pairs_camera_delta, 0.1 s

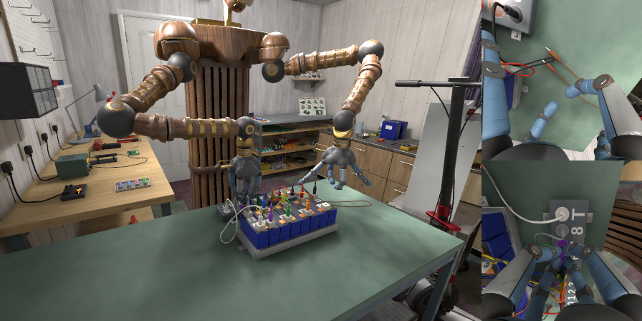R 15 147 946, 0 95 33, 32 -31 90, 6, tips 0 -14 179, 15 0 179, 1 11 178, -11 2 178. L 402 110 1005, -1 94 33, 2 -33 94, 25, tips 0 22 163, 143 0 160, 0 -22 163, -143 0 160. Base. Camera 529, 1 -94 -33

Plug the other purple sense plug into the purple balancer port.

R: position x=+1 y=+1 z=-2 rotation rx=+0.0 ry=+0.0 rz=+0.0 grip=-6 thumb thumb_x=+0 thumb_y=+15 thumb_z=-9 index index_x=-21 index_y=+0 index_z=-13 middle middle_x=-1 middle_y=-19 middle_z=-12 ring ring_x=+19 ring_y=-2 ring_z=-12 | L: position x=+0 y=+0 z=+0 grip=+1 thumb thumb_x=+0 thumb_y=+0 thumb_z=-1 index index_x=+4 index_y=+0 index_z=-4 middle middle_x=+0 middle_y=+0 middle_z=+0 ring ring_x=-4 ring_y=+0 ring_z=-4 | base forward=+0 left=+0 turn_left=+0.0
